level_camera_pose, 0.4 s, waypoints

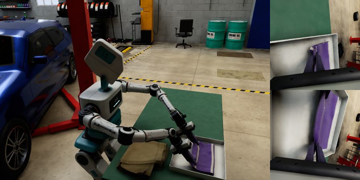R 347 991 996, 59 78 -21, 74 -62 -26, 8. L 416 991 1183, 58 79 -21, 74 -62 -26, 8. Base. Camera 1022, -1 42 91, 100 3 0
R587748499559578479574438474008 L604748546558579479574438474008 B500500500

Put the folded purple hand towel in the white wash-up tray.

R586748499557579479574439473001 L604748546558579480574439473001
